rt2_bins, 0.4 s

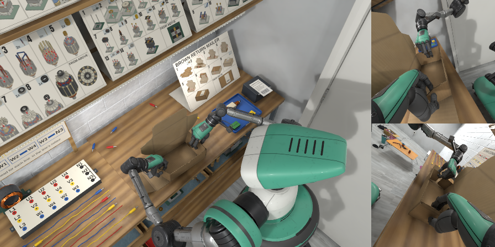R 496 -120 52, 4 9 -100, 18 98 9, 12, tips 15 42 123, 23 68 124, 6 70 123, -11 46 60, -22 42 51. L 505 113 45, -26 -18 -95, -17 97 -14, 0, tips 18 -36 107, 19 -51 106, 7 -45 63, -10 -44 56, -22 -42 51. Base. Camera -110 576 1410, 44 -43 -79, -69 -73 1

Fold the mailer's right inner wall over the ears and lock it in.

0 128 127 128 147 126 128 255 128 128 128 128 128 128 128 128 128 128 128 128 128 128 128 128 128 128 128 128 128 255 128 128 128 128 128 128 128 128 128 128 128 128 128 128 128 128 128 128
